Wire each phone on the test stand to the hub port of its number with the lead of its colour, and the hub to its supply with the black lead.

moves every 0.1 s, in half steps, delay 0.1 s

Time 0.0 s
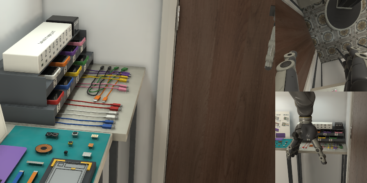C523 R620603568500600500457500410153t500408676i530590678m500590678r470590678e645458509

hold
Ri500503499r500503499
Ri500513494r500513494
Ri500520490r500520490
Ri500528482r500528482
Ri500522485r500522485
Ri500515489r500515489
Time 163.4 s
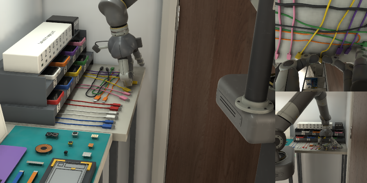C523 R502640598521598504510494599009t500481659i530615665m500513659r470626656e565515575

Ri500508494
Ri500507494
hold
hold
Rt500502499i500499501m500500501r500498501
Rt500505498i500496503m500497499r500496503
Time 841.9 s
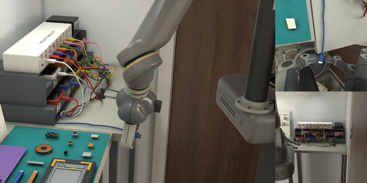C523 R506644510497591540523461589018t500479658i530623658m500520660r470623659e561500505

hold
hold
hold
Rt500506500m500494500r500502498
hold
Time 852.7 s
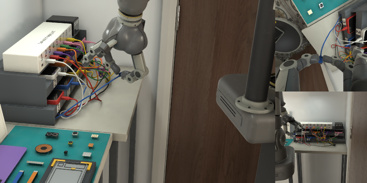C523 R494605526482594530414470541008t500483658i530599674m500514660r470600674e588487523

R475478506497432502500i500498501m500478486r500497501
R475486506500446500500
R475490506502452499500t500515490i500497502m500477485r500497501
R477492505502454499500
R477494505502454499500
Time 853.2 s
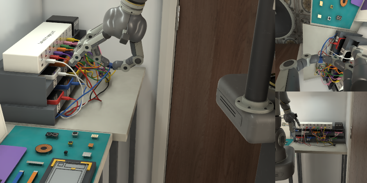C523 R487601527470594516405471490008t500483658i530596675m500514660r470596675e594486524

R474496504503454498500
R472498504503456498500
R472498504504456500500
R473500505506454499500
R468500506507454496500
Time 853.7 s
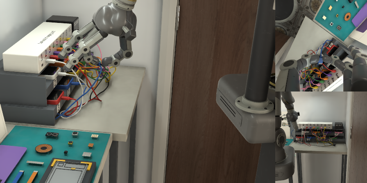C523 R480600528467594507418474448008t500483658i530596676m500514660r470595676e589487527

R465502505507454496500
R464504506505456497500
R457504506510446496500
R443508507513432494500
R437510509515432493500
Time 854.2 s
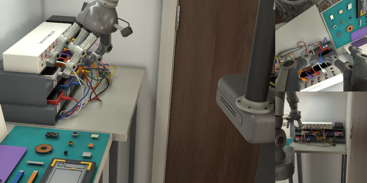C523 R468601529470595498454484412008t500483658i530596676m500514660r470595676e577492535

R443510510513440494500e438532529
R457508506512450493500
R468506501511462491500
R478504502508476495500
hold
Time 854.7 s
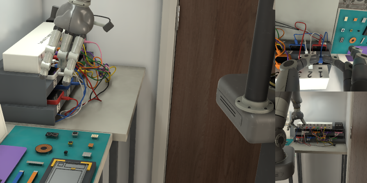C523 R456604530479598497494496400008t500483658i530596676m500514660r470595676e563500541

hold
hold
Ri500503499m500477486r500502500
Ri500514492r500513493
Ri500514492r500514492
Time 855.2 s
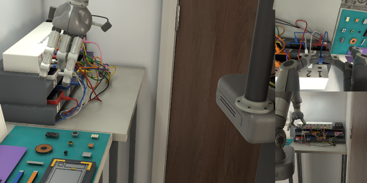C523 R456604530478598498495496400008t500483659i530599674m500514660r470599674e563500541

Ri500514492r500514492
Ri500513491r500513491
Ri500513490r500513491
Ri500512490r500512490
Ri500509492r500509493
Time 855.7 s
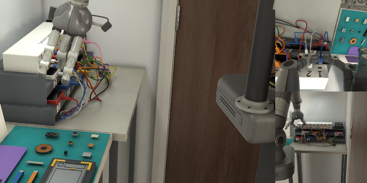C523 R456604530478598498495496400008t500483659i530621660m500514660r470620661e563499541

Rr500506495
hold
hold
hold
R500500500501498497500e496500486
Re495498477
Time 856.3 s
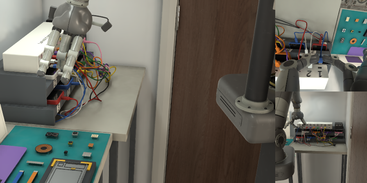C523 R456604530479598498495497400008t500483659i530626655m500514660r470626655e563500540

R499498498500500500500
hold
hold
hold
hold
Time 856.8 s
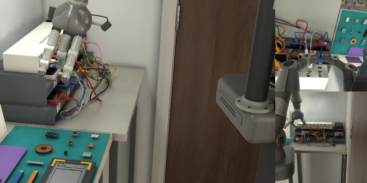C523 R456604530479598498495497400008t500483659i530626655m500514661r470626655e562499538

hold
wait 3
R491496501
R482494502
R479498504
R481500503
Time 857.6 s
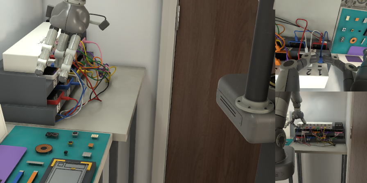C523 R454603531479598498495497400008t500483659i530626655m500514661r470626655e560501538

R487502501
R491502501
R494502501
R496502500
hold
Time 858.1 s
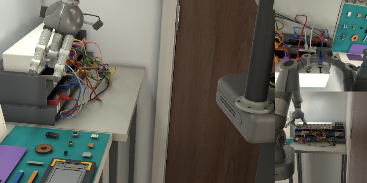C523 R451603531479598498495497400008t500483659i530626655m500514661r470626655e558502539

hold
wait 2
R497500499499500503500
R497500499501500513500
R500502500503502524500e535474485
R502500499504502533500
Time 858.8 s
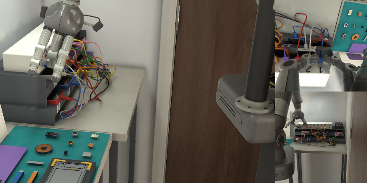C523 R450604531473596498495497400008t500483659i530626655m500514661r470626655e562499537

R502500499506502539500
R500500500507504541500
R500500500507504538500
R500500500506502529500
R499500498503502519500
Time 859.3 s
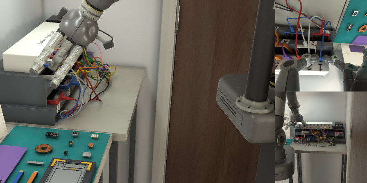C523 R450604531441581504492500400008t500483659i530626655m500514661r470626655e573493530

R499500498503502512500
R499500498503500508500
R497500499501500506500
R498500501501502506500
hold
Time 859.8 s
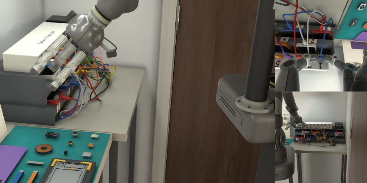C523 R450604531433574506491500400008t500483658i530626655m500514661r470626655e574492524

hold
hold
R494502501t500504498i500499502m500495497r500498502
R489502502t500509495i500497503m500486492r500495504
R485500502t500514492i500493506m500479487r500492507
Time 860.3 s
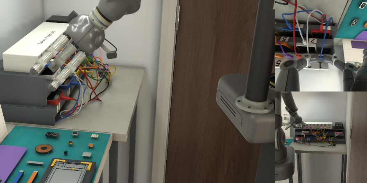C523 R450604530433574507491501400008t500483658i530626656m500514661r470626656e574492523

R481502503t500516491i500493506m500476485r500492507
R478502502i500492506r500492506
R476502503i500492506r500492506
Ri500492506r500492506
Ri500492505r500492505
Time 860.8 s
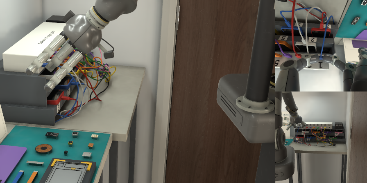C523 R448604531433574507490501400009t500483658i530615665m500514660r470613666e572493524

Ri500492505r500492505
Ri500492505
Ri500492505r500494504
Ri500492505r500494503
R482502502t500512493i500495503m500481489r500496502
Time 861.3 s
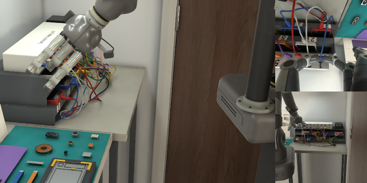C523 R448604531433574507490501400008t500483658i530603672m500514660r470604673e572493524

R491500501500498500500t500504498i500501499m500493497r500501499
R498500501t500499500i500505497m500501500r500505497
R500500500t500498500m500502500
R503500501t500496500m500504500
R506496501t500496500i500504498m500505500r500504498
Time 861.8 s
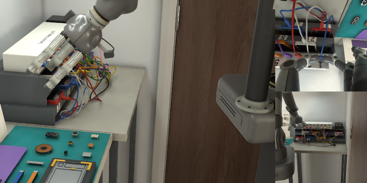C523 R448603530432573506491501400010t500482658i530604671m500515660r470604672e573492524

R507488500i500511493m500503500r500511493
R509486499500502493500i500514490r500515490
R511486498501502487500i500514490r500513490
R509484499502502485500i500510492r500510492
R512482497501504483500i500507495r500506495
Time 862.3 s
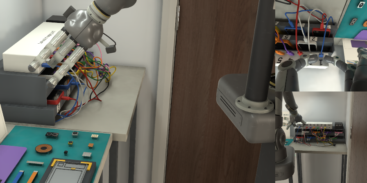C523 R451600531437577508490502400017t500479658i530620661m500519660r470619662e576491527

R527474497499506472500
R541466498498510463500i500502498r500501499
R566466504489520467500r500501499
R588474509479530478500
R602480523474538485500r500502498
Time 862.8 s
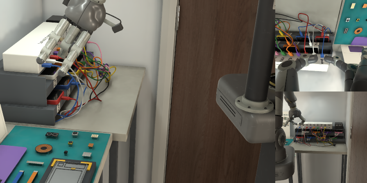C523 R463593531460591509479501402017t500478658i530624657m500519660r470623659e583489528

R608486541474546485500
R602496557477550486500
R592502572480554487500
R585504583484556486500
R581506588487556487500
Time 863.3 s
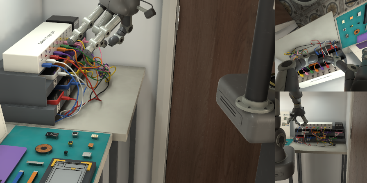C523 R490591545473596505437486423017t500478658i530624657m500519660r470623659e599485526

R576510591490556488500
R571514597494556487500
R561516601500554486500
R554518605504552483500
R549520608504552483500r500503497
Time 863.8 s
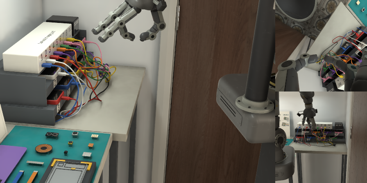C523 R509594572487599509407491465017t500478658i530624657m500519660r470623659e599485529

R545524609505550482500
R537534609505546482500
R529546607505540485500
R518558604503532486500
R512564599501526487500e424538559
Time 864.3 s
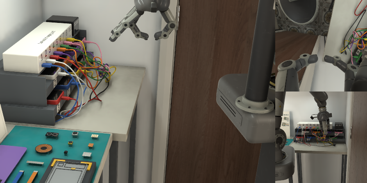C523 R519603601507599513400506508017t500478658i530624657m500519660r470622659e584491543

R501570577503520489500
R491576553503514493500
R486572530502510496500
R483564515502506496500
R483550506502502496500
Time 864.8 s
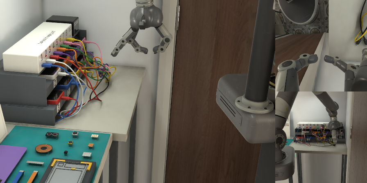C523 R518622617517598511404514523017t500478658i530624657m500519660r470622659e567501555

R489538502
R495520503
R498506501501500502500
hold
hold
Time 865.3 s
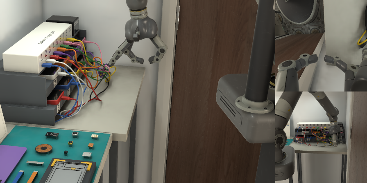C523 R516629617519598512404515524017t500478658i530624657m500519660r470622659e564504557

hold
R499510498
R495518496
R493520497
R493516497
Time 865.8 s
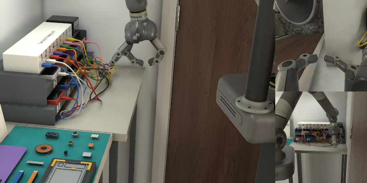C523 R515632617519598512404515524017t500478658i530624657m500519660r470622659e562505557

R496512498
R499510498
Ri500499501
hold
hold
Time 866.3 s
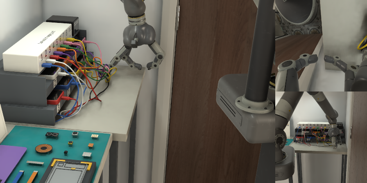C523 R514634616518598512404515524017t500478658i530625657m500519660r470622659e561506558

hold
hold
hold
hold
hold
R504502507499512498500
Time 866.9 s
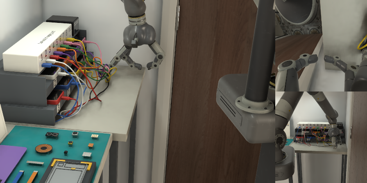C523 R514634616518598512404515524017t500478658i530625657m500519660r470622659e562506558

R509502514499522498500
R516502514500528500500i500499502
R523500507500532500500i500500501
R523498500500526500500
R518500496500516500500i500500499
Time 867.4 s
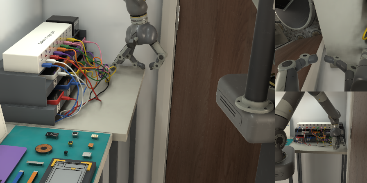C523 R518635619520598507412515545017t500478658i530624658m500519660r470622659e561507559

R510500496500508500500i500501499
hold
hold
hold
hold
R496488500497494495500
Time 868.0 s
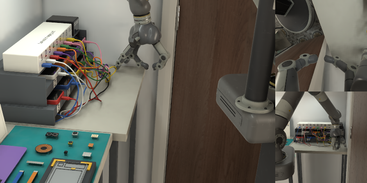C523 R520635618521598506414515550017t500478658i530625657m500519660r470622659e562507559

R490476499493488493500
R486470500491484489500
R483468499489482486500
R477468493485478483500
R473470486484474482500
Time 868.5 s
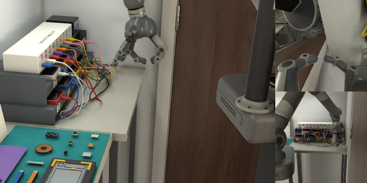C523 R517627618529596502411527536017t500478658i530625657m500519660r470622659e558510561

R476480480488474484500
R481494477491478486500
R491508482495486489500
R498518489499492494500
R501520494
